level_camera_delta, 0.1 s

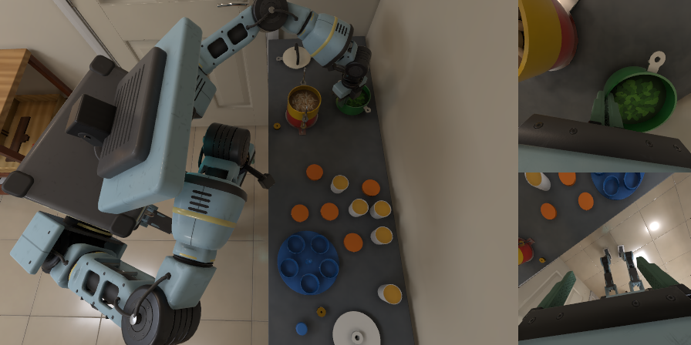R -84 649 220, 0 100 0, -37 0 -93, 110. L 263 884 603, 0 100 0, 83 0 56, 4. Base. Camera 943, -6 94 35, 100 6 0

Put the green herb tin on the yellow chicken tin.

R499500500 L490462500500504500496 B500500500
